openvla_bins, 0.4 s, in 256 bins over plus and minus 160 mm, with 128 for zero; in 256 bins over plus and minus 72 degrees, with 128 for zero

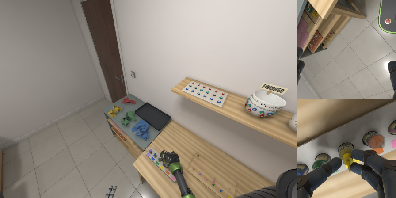R 139 555 863, 4 79 61, 49 51 -71, 12, tips 0 -16 144, 12 15 146, -12 11 146. L -217 608 571, 3 36 93, -4 93 -36, 126, tips 0 75 145, 12 -74 147, -12 -74 147. Base. Camera 1845, 0 -76 -65

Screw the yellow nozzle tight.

128 129 126 127 69 76 39 128 127 129 128 129 128 128 131 128 128 128 128 128 128 128 255 128 128 128 128 128 128 128 128 128 128 128 128
